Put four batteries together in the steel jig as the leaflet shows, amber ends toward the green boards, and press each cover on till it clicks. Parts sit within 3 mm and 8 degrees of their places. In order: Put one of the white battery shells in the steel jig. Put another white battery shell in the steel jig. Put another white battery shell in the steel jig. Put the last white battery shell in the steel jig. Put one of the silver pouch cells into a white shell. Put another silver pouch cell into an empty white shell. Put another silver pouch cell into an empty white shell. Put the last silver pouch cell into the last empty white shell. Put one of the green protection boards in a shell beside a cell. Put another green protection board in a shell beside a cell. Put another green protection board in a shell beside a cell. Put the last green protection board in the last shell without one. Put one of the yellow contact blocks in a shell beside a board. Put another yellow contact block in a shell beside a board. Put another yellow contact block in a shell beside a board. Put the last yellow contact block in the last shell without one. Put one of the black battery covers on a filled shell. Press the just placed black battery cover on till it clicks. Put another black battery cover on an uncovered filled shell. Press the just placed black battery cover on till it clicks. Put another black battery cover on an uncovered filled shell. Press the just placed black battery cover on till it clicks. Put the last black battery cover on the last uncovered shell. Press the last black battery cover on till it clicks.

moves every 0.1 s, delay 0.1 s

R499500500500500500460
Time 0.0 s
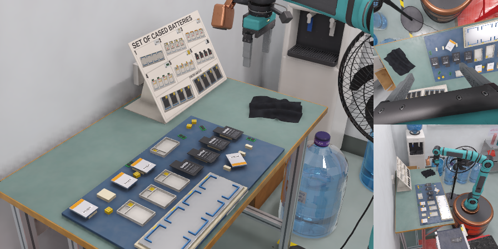C532 R551639557500600500445500416110

R495500497500500500460
R490500493500500500460
R479500485500500500473
R468500476
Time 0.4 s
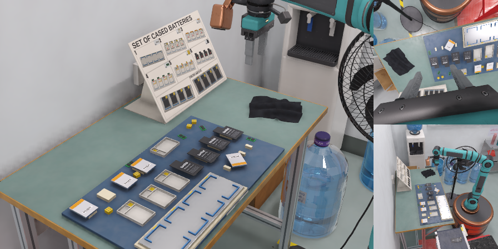C532 R549639555500600500445500416060

R457500468
R450500463
R447500460
R445501459
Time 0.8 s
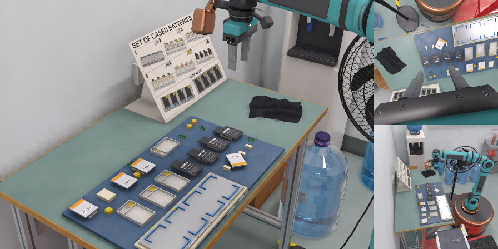C532 R533639543500600500445500416060

R445501459
R445501459500501500500
R445502459
R446505459
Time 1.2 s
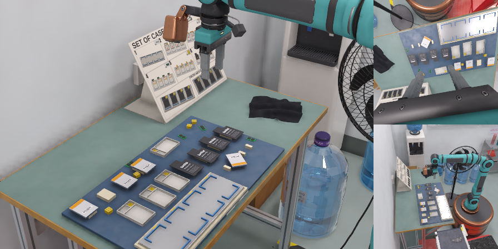C532 R514639529501600501444501417060

R450517463
R456532468
R465548475
R474558481
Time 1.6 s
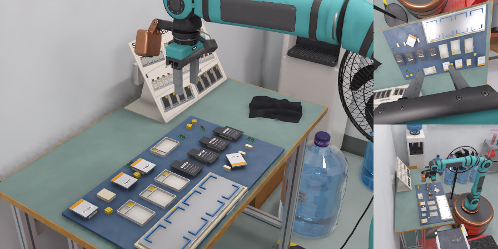C532 R499648518501600501444501417060

R481563486
R486565490499501501500
R489567492
R493567494
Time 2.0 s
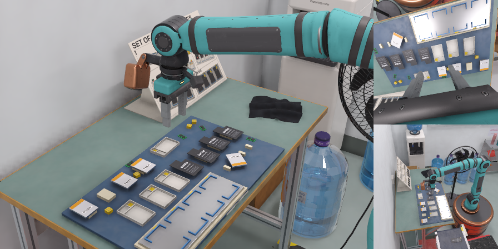C532 R493670514500600500444500417060

R495567495
R496567497
R497564498
R498558499
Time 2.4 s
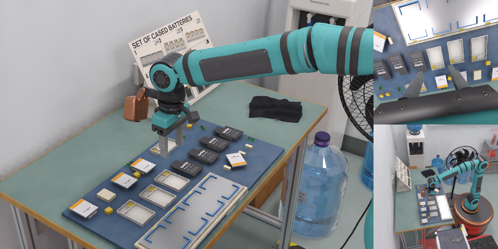C532 R492693513500600500444500417060

R498545499
R499532499
R499518499
R500508499
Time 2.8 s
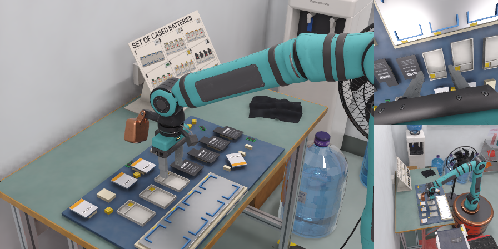C532 R491706513500600500444500417060

R500503499
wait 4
R499500499
R498500499
hold
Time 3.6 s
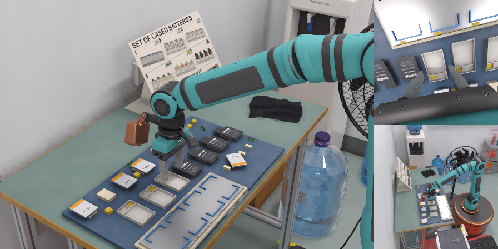C532 R491707512500600500444500417060

hold
hold
R500507499
R501514499
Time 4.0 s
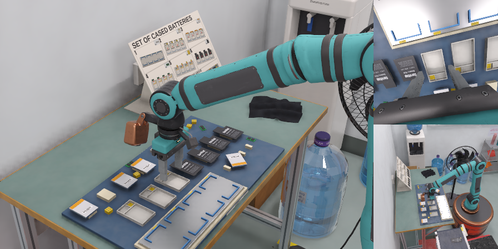C532 R491707512500600500444500417060

R501518499
R501516500
R500511500
R500508500
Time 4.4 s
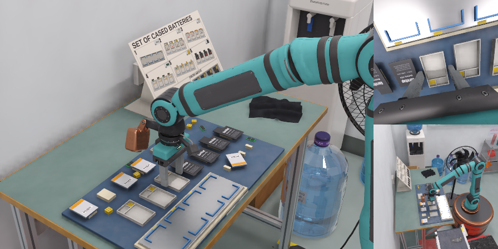C532 R492713512500600500444500417060

hold
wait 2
R499500499
hold
R499500499500501500490
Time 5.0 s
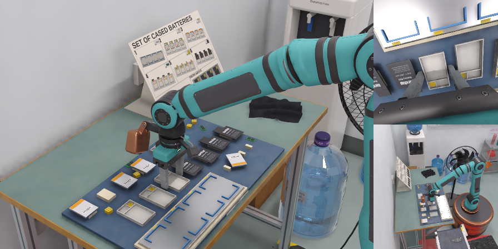C532 R492714512500600500444500417060

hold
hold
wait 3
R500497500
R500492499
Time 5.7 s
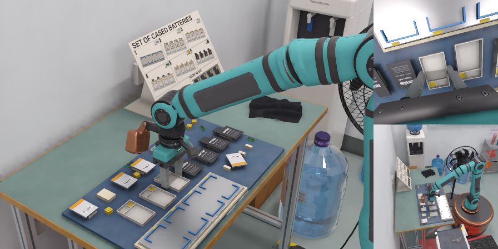C532 R492714512500600500443499418053

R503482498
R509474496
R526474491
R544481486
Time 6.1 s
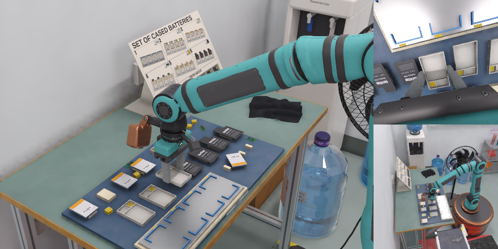C532 R495707511500600500443499418053

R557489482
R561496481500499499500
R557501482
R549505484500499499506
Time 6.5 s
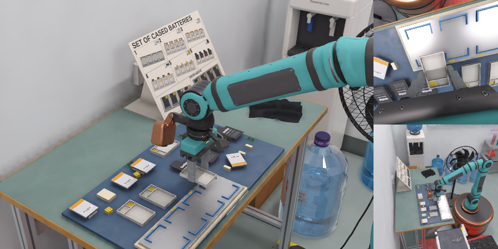C532 R515704505499600500444499417050

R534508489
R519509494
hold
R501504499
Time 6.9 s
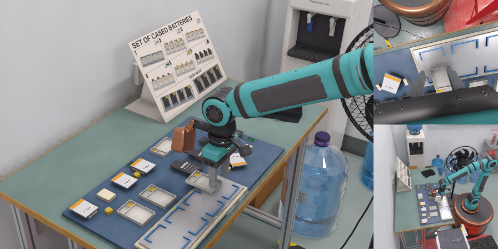C532 R524706502500600500444500417050

hold
hold
R499498500500500500514
R498495500
R493491502
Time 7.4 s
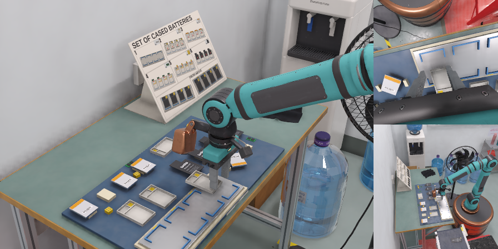C532 R524706502500600500444500417060

R486488504
R478491506500499500500
R473495507
R476499506
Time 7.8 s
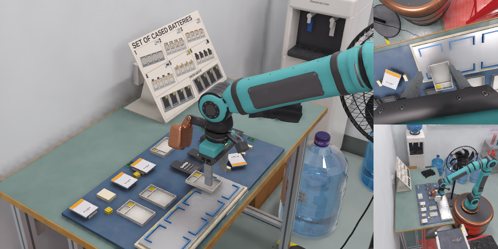C532 R520703503500600500444499417064

R482500505
R490501503
hold
R498500500
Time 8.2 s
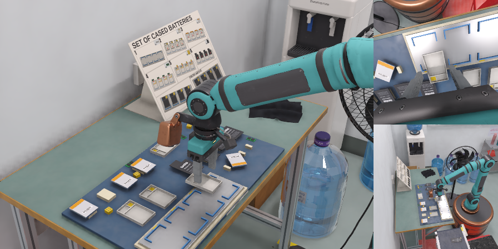C532 R514703505500600500445499417064

hold
hold
R499507499
R499513499
R499517499
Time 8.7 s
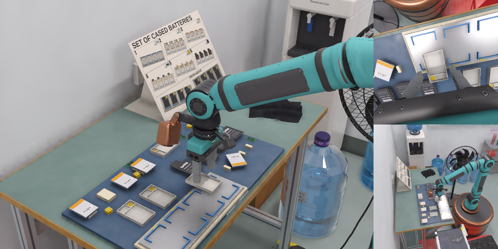C532 R514703505499600500445499417064

R499515500
R499512500
R499509500
hold
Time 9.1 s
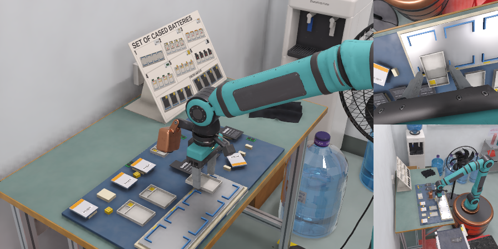C532 R514708505500600500445499417064

hold
hold
R499500500500500500486
hold
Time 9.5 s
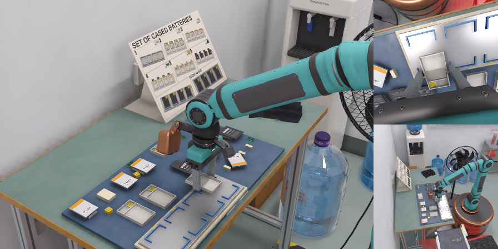C532 R514709505500600500445499417056

hold
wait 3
R499498499
R500495499
R506488497
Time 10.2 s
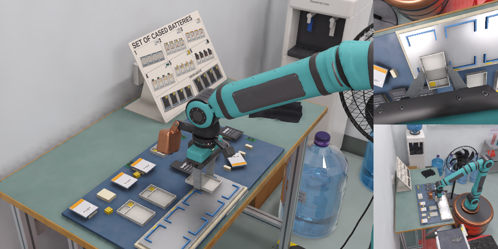C532 R514708505499600500445499417053

R514485495
R524488492500501499500
R529496490
R523504492500501499500
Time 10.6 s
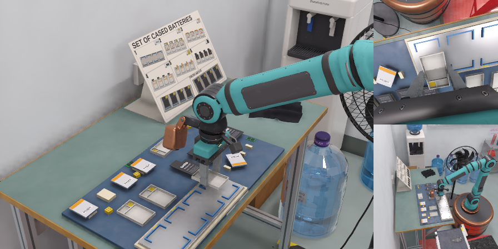C532 R521704503500600500444499417053

R513509495
R504509498
R500508499
hold
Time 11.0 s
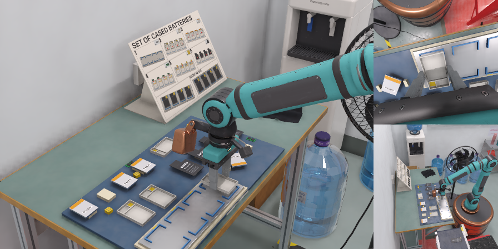C532 R525707502500600499444500417053

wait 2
R499501500
R499502501
R499504501
R499506500
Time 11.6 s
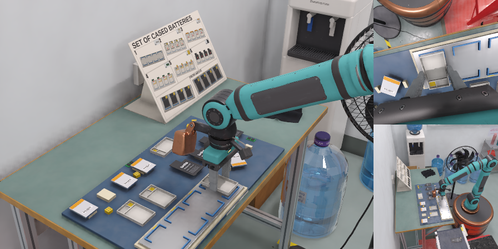C532 R525708502500600500444500417053

R499508500
R499508499
R499506500
hold
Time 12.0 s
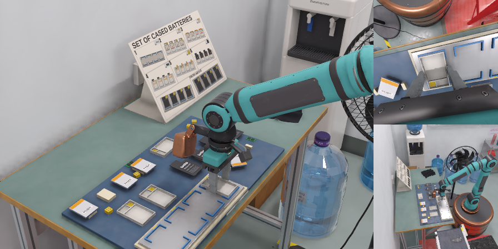C532 R525710502500600499444500417053

hold
hold
R499501499500500500510
hold
hold
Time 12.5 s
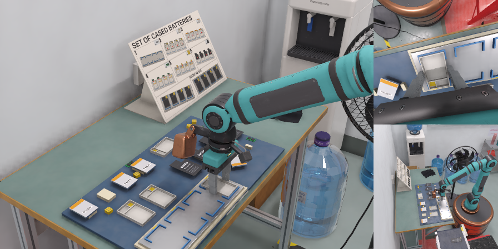C532 R525710502500600499444500417063

hold
hold
R499500500
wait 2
R498498500
R497494500
R491487498
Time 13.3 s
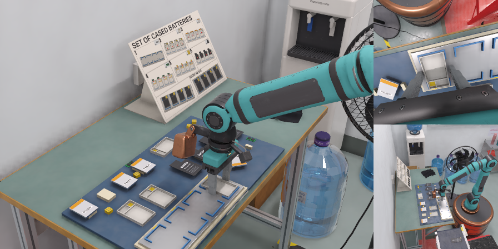C532 R524710502500600499444500417063

R482483497
R466484494
R453490493
R445496491
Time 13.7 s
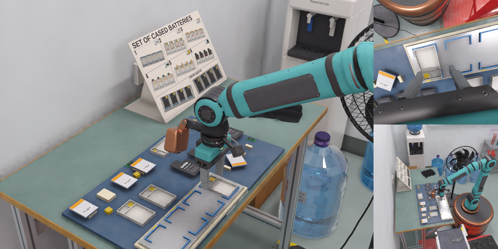C532 R515704500500600500444500417063

R443500491
R443501490
R443502491
R447504491
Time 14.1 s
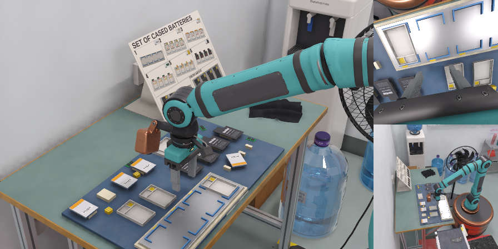C532 R495704497501600500444500417063

R454506492
R468508494
R481508497
R491506498
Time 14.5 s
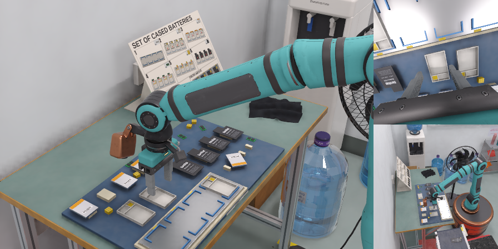C532 R483706495501600500444500417063

hold
hold
hold
R500507499
R501514499
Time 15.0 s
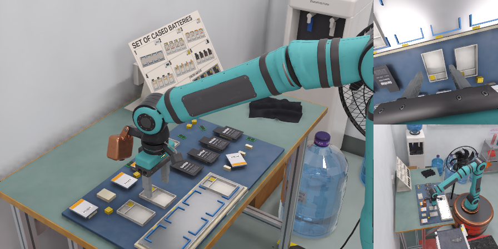C532 R482707495500600499444500417063

R501518499
R500516500
R500512499
R500508499
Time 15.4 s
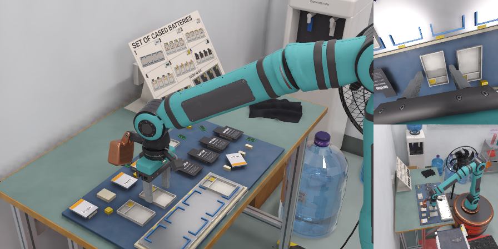C532 R482712495500600499444500417063

R499505499
hold
R499501500
hold
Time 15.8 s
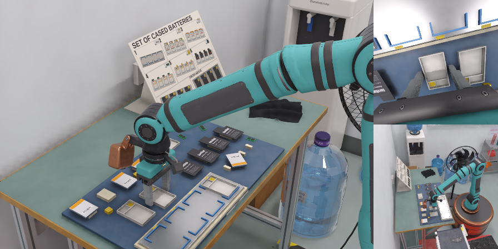C532 R482714495500600499444500417063

hold
R500500499500500500487
hold
hold
hold
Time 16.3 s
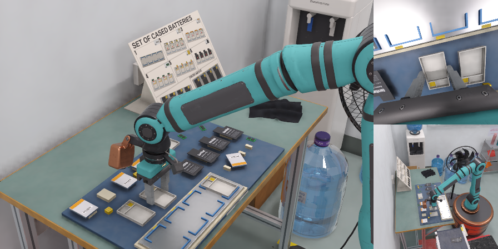C532 R482714495500600499444499417053

hold
R499500500500500500497
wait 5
R500498499
R500493499
R502482498
R508474497
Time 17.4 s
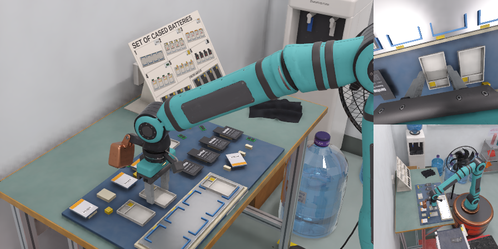C532 R482712495500600499444499417053

R525474492
R542481487
R554490482
R558496481
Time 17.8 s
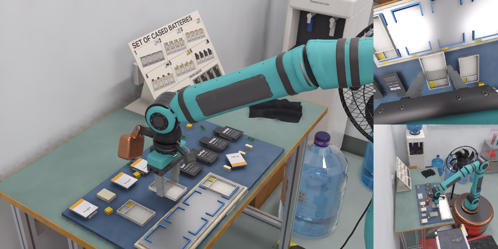C532 R494704491499600499444499417053

R555502482
R548506485
R532509490
R517511494
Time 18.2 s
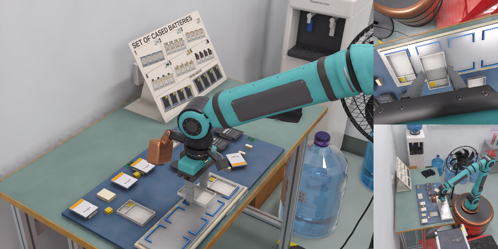C532 R512705486499600499444499417053

R506510498
R501508499
hold
hold
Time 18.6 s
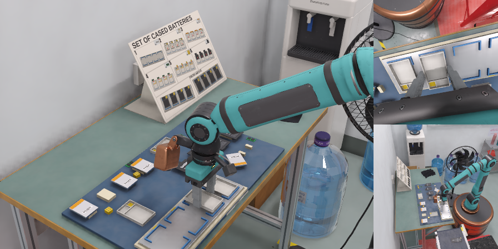C532 R513708485500600499444499417053

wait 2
R499501500
R498502500
R498503500
R498505500
R499506500
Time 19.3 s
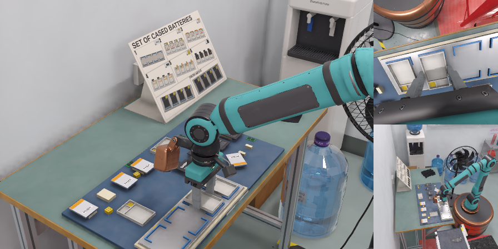C532 R513709485500600499444499417053

R499506500
R499504500
hold
hold
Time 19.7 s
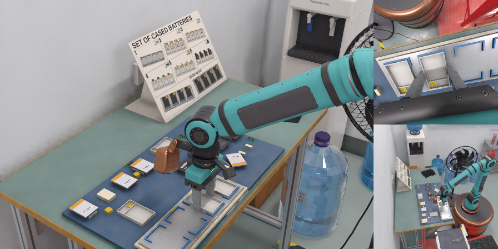C532 R513710485500600499444499417053

R499501500
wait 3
R499501499500500500510
hold
hold
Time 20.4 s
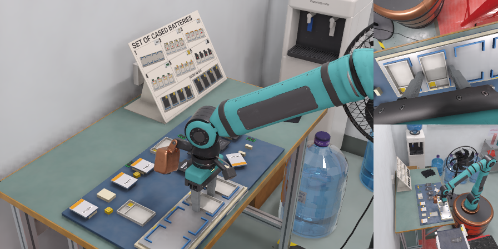C532 R513711485500600499444499417063

R499500500
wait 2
R499498500
R497494500
R490487499
R480482497
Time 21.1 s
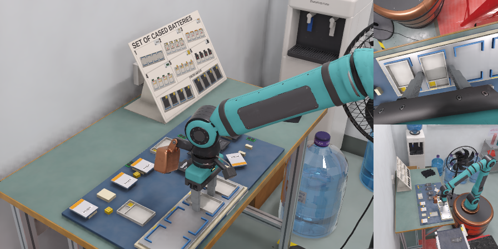C532 R513709485500600499444499417063

R465484494
R451490492
R443497491
R440500491
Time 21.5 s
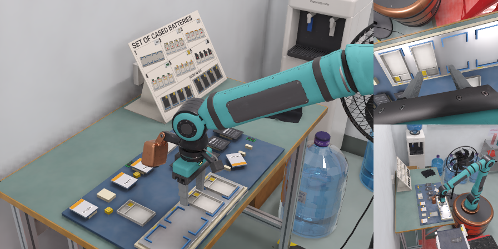C532 R501704484500600500444500417063

R440501491
R441502491
R445504491
R452506492
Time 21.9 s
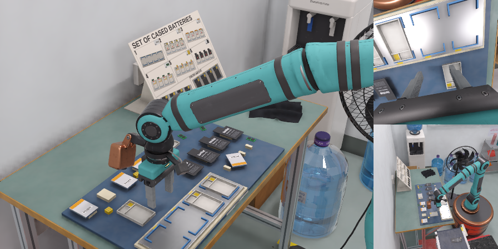C532 R480704481500600500444500417063

R466508494
R480509497
R491507498
hold
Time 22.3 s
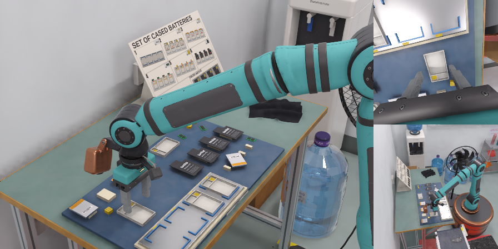C532 R469707479500600499444500417063

hold
hold
R500507499
R501513499
